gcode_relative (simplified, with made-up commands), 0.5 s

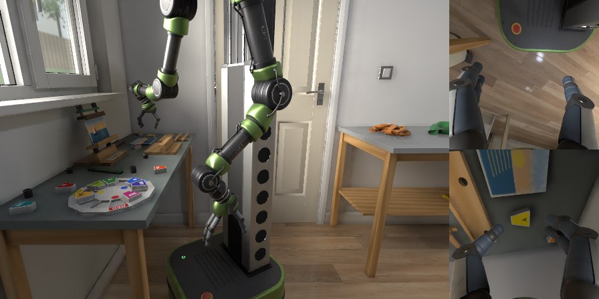R 138 -715 826, 5 -16 -99, 88 -46 12, 67, tips 0 -43 145, 12 41 147, -12 42 146. L 111 218 579, 0 0 -100, -100 5 0, 126, tips 0 75 145, 12 -74 147, -12 -74 147. Base. Camera 477 864 1089, -47 -84 -26, -87 49 -1

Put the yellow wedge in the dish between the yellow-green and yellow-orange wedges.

T1 G91 G1 X-4.4 Y-7.8 Z-26.0 A7.6 B1.4 C-1.6 S67.8
